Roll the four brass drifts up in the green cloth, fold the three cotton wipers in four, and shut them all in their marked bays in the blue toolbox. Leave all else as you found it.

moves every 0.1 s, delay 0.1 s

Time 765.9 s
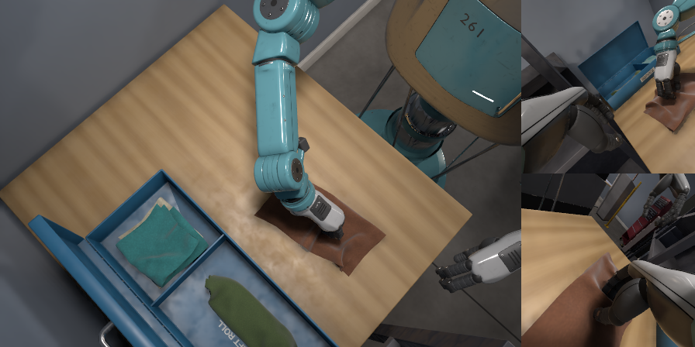C574 R535727290499600500583501444028t515524625i521567625m504566625e514662369 L587692264472596497578525557031t515476624i521430625m504430625e690646260

Rt500507500i500495500m500495500
Rt500507499i500495500m500495500
Rt500507499i500495500m500495500
Rt500507499i500495500m500495500
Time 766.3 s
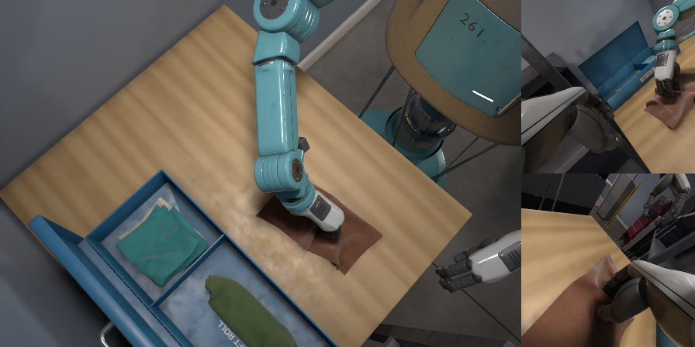C574 R534727290499600500583501444016t515530625i521562625m504560625e514662369 L587692264472596497578525557031t515476624i521430625m504430625e690646260

Ri500495500m500495500
Rt500504500i500495500m500495500
Rt500504500i500495500m500495500
Rt500505500i500495500m500495500
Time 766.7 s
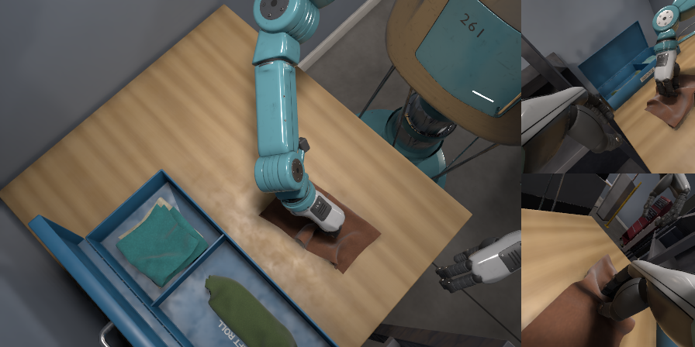C574 R535727290499600500583501444007t515534625i521556625m504555626e514662369 L587692264472596497578525557031t515476624i521430625m504430625e690646260

Rt500506500i500495500m500494500
Rt500505500i500494500m500494500
Rt500502499i500494499m500494499
Rt501507499i500496499m500497499
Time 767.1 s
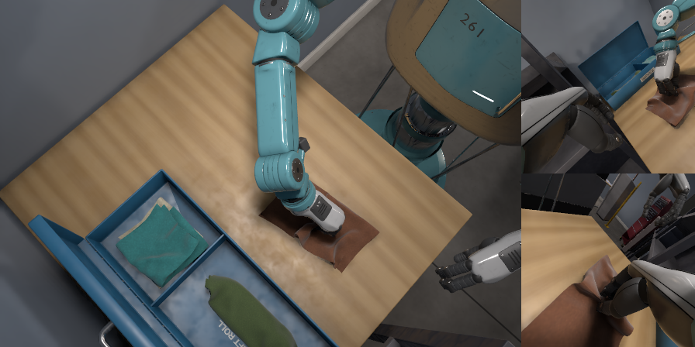C574 R535726290499600500583501444002t515534626i521551626m504551627e514662369 L587692264472596497578525557031t515476624i521430625m504430625e690646260

R498505502t501512497i500494498m500496498
Rt501517495i499493497m501495497
Rt501516495i499492497
hold
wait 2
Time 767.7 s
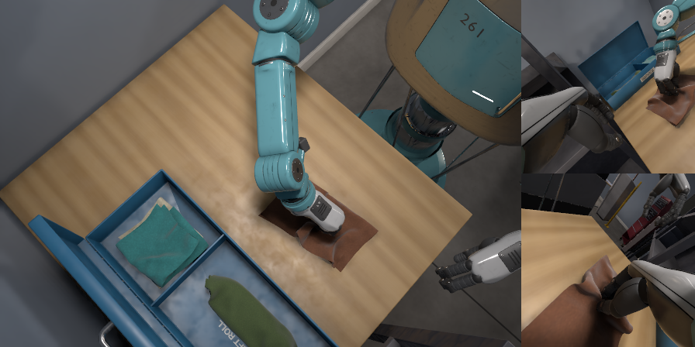C574 R535726290499600500583501444000t515536625i521551626m504551626e514662369 L587692263472596497578525557031t515476624i521430625m504430625e690646260

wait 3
R499502501t501519494i499489496m500493497
R499504502t502521493i499488495m500492496
R499503502
R499501502i498488495
R499498501
R499494500
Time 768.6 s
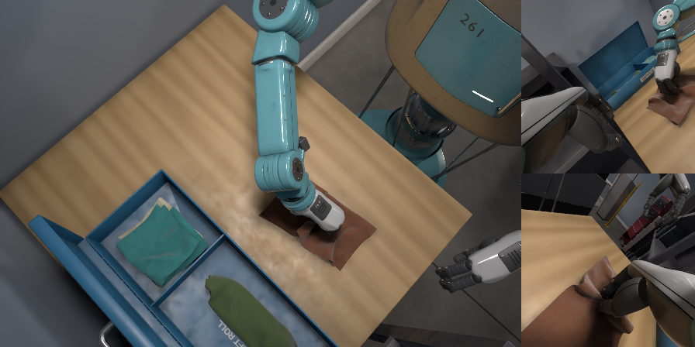C574 R534726290499600501583501444000t515536625i522551626m504550626e514662370 L586692263472596497578525557031t515476624i521430625m504430625e690646260

R499490500
R500488500
R500488500
R500487500
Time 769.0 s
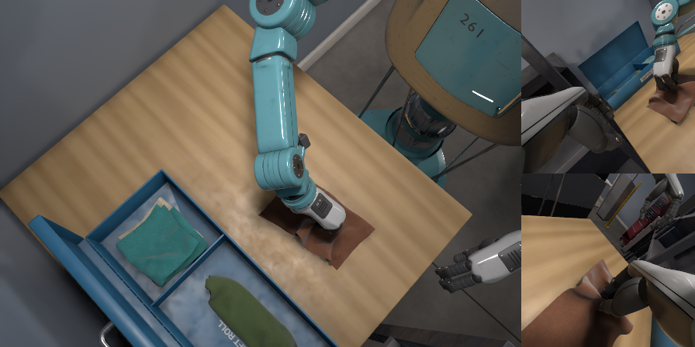C574 R534721290499600501583501444000t515536625i521551626m504550626e512660370 L586692263472596497578525557031t515476624i521430625m504430625e690646260

R499481500501501500500
R499476500501502500500
R499474501500503499500
R499474501500503499500
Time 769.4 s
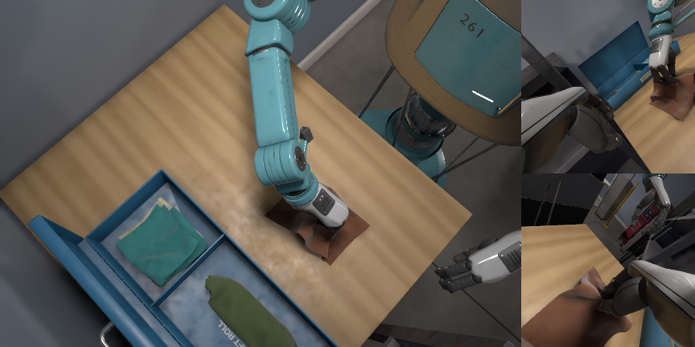C574 R534712290499600501582502442000t515536625i521551626m504550626e509657372 L587692263472596497578525557031t515476624i521430625m504430625e690646260

R498474501500504499500
R497475501500505499500
R495475502499508499500e489488509
R493476503499510499500
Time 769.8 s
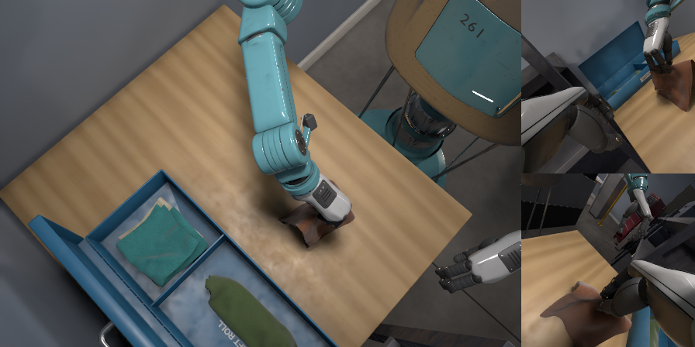C574 R533701291500600500576500436000t515536625i521551626m504550626e505653374 L587692263472596497578525557031t515476624i521430625m504430625e690646260

R490477504500512499500
R489479504500514499500
R488482504499514500500
R488484504499514500500
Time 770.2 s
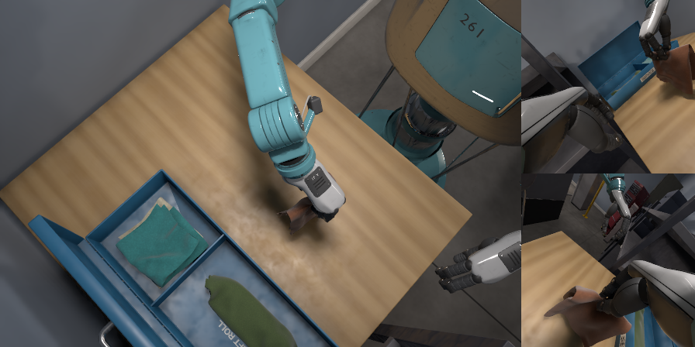C574 R528692293501600500563499422000t515536625i521551626m504550626e501649380 L587692263472596497578525557031t515476624i521430625m504430625e690646260

R488487504499514499500
R487489505499514499500
R487492505499514499500
R487493505499514500500
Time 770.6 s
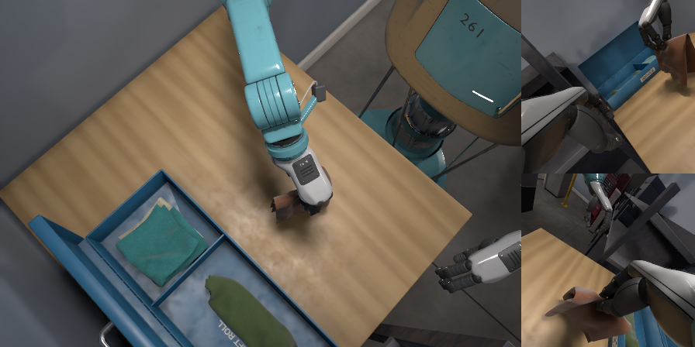C574 R523687295502600498545497411000t515536625i521551626m504550626e498647386 L586692263472596497578525557031t515476624i521430625m504430625e690646260

R486494505498514500500
R486495505498514500500
R486495505499514500500
R485495505499514500500
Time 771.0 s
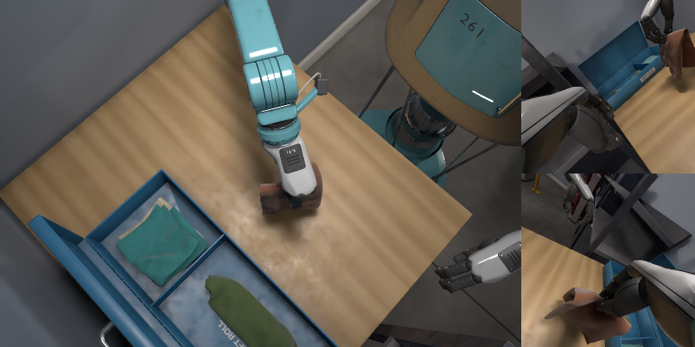C574 R517685297501600495526495403000t515536625i521551626m504550626e497646392 L586692263472596497578525557031t515476624i521430625m504430625e690646260

R485496506498514500500
R485496506498514500500
R485496506498515500500
R485497505498514500500
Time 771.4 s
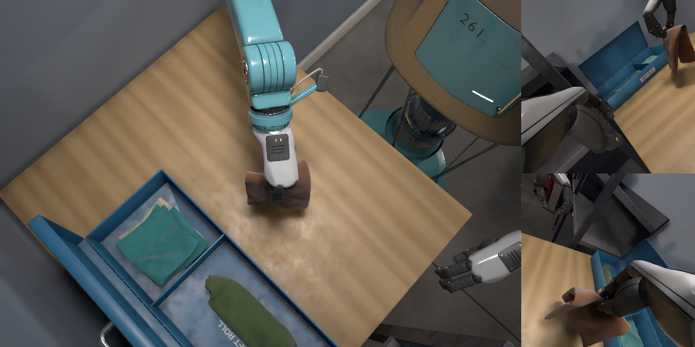C574 R510683299500600492504492400000t514536625i521551626m504550626e496646397 L586692263472596497578525557031t515476624i521430625m504430625e690646260

R484498505498514500500
R485498505498514500500
R485498506498514501500e499498508
R485498505498514501500e499498507
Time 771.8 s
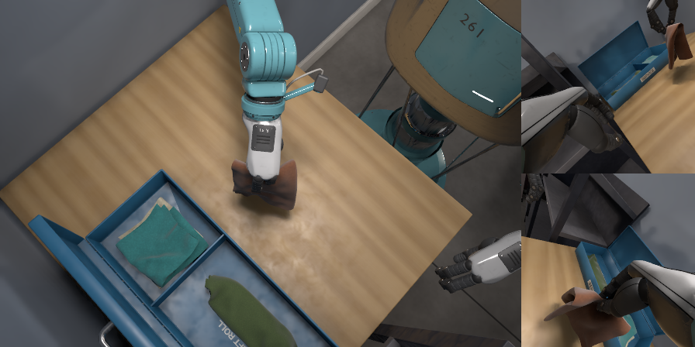C574 R504682301498599489484489402000t514536625i521551626m504550626e496646401 L586692263472596497578525557031t515476624i521430625m504430625e690646260

R485499505498514501500
R485500505498514501500
R486500505498514501500
R486500504498514501500
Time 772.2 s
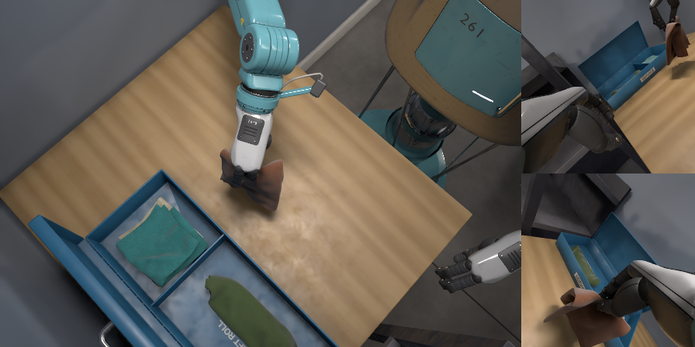C574 R497682303494599487464486408000t514536625i521551626m504550626e496647403 L586692263472596497578525557031t515476624i521430625m504430625e690646260

R486500504498514501500
R486500504498514501500
R487500504498514502500
R487500504498514502500
